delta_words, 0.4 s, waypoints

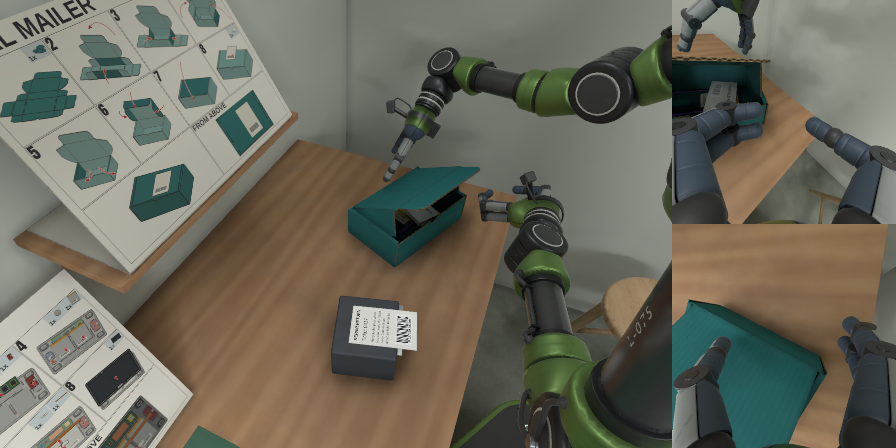R 131 634 856, -40 91 -4, 30 17 94, 122, tips 0 -70 146, 12 71 147, -12 69 147. L 332 595 696, -21 35 92, 95 -15 27, 42, tips 0 30 130, 12 -29 131, -12 -29 130. Camera 740, -1 70 71, 100 1 0

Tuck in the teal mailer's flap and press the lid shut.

R left 14 down 1 near 30 tipnear 10 cw 1 tipleft 2 open 3t500498500i500500500m500502500 L left 11 up 44 near 2 tipnear 24 ccw 4 tipright 18 close 1t500501500i500500500m500500500
